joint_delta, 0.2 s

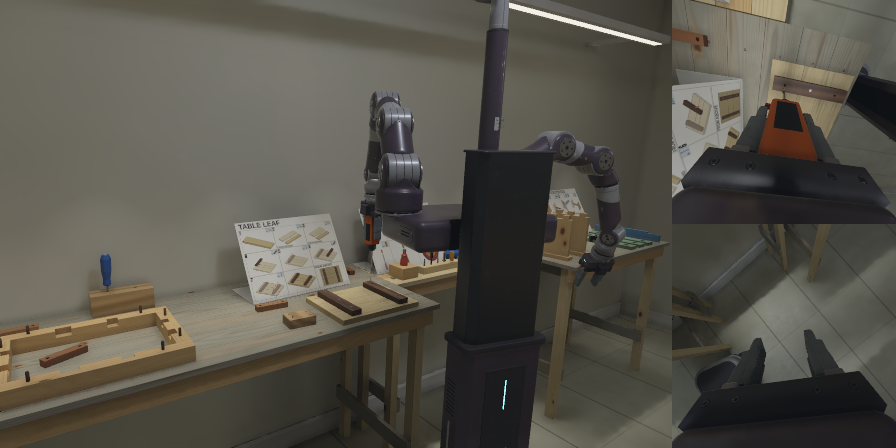R joints 93 63 29 70 69 29 38, 142 -631 896, 45 -12 -88, -26 -96 0, 55. L joints -14 35 21 97 1 26 117, 445 89 1048, 1 -1 -100, -97 -25 0, 46. Torso joints 887. Base. Camera -1053 763 1414, 92 -33 -20, -33 -94 2

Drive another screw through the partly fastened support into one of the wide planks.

L496504501498500495505490 B500500500
